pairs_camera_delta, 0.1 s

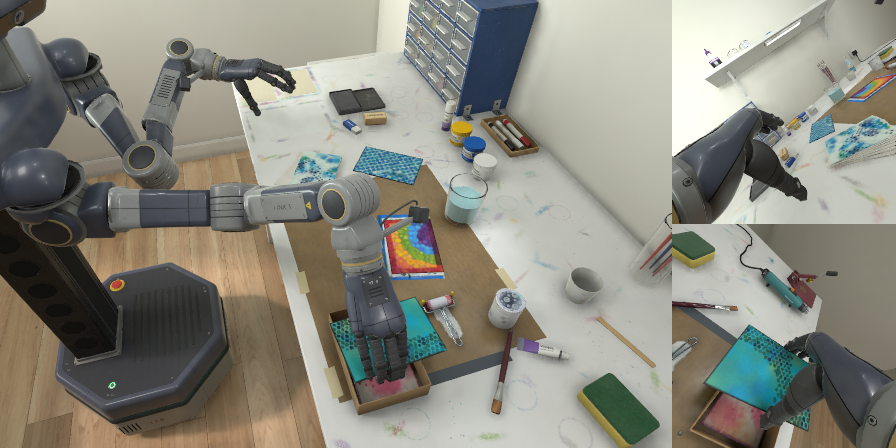R 72 182 699, 0 70 72, 34 67 -66, 96, tips 15 -16 121, 21 104 125, 4 103 125, -13 104 121, -28 99 105. L -157 -306 1101, 63 60 49, -76 35 55, 96, tips 15 12 123, 21 -106 124, 4 -106 125, -13 -107 122, -28 -104 102. Camera 728, 0 -68 -73

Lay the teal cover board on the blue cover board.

R: position x=+5 y=-40 z=+28 rotation rx=-0.5 ry=-5.5 rz=-5.8 grip=-6 thumb thumb_x=+0 thumb_y=+3 thumb_z=+0 index index_x=+0 index_y=-2 index_z=+1 middle middle_x=+0 middle_y=+0 middle_z=+0 ring ring_x=+0 ring_y=-1 ring_z=+0 little little_x=+0 little_y=+0 little_z=+0 | L: position x=+0 y=+0 z=+0
